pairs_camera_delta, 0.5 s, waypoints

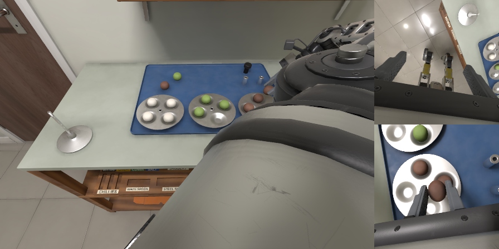R 310 -135 603, -53 52 67, 0 -79 61, 33. L -395 -55 102, 0 61 79, 63 -61 48, 110. Base. Head -51 52. Camera 480, 0 -62 -79

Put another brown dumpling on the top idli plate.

R: position x=+39 y=+39 z=-9 rotation rx=-0.4 ry=-9.0 rz=-12.0 grip=-2 | L: position x=+0 y=+0 z=+0 | base forward=+0 left=+0 turn_left=+0.0 | head pan=-0.1 tilt=-0.1
